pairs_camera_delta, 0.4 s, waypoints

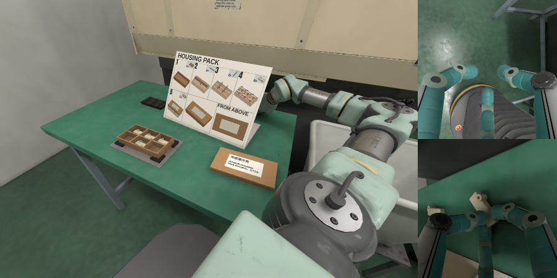R 231 -139 806, -20 18 96, 24 96 -13, 11, tips 0 -9 142, 15 4 145, -15 5 145. L -511 307 211, -17 30 94, 0 -95 30, 31, tips 0 23 146, 20 -12 147, -20 -12 146. Base. Head -48 41. Camera 441, 0 -75 -66

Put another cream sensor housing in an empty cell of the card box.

R: position x=+2 y=-1 z=-5 rotation rx=-0.1 ry=+0.1 rz=+0.7 grip=-11 thumb thumb_x=+0 thumb_y=+2 thumb_z=+0 index index_x=-15 index_y=-3 index_z=-7 middle middle_x=+15 middle_y=-4 middle_z=-8 | L: position x=+0 y=+0 z=+0 grip=-1 thumb thumb_x=+0 thumb_y=+0 thumb_z=+0 index index_x=+0 index_y=+0 index_z=+0 middle middle_x=+1 middle_y=+1 middle_z=+0 | base forward=+0 left=+0 turn_left=+0.0 | head pan=+0.1 tilt=+0.0
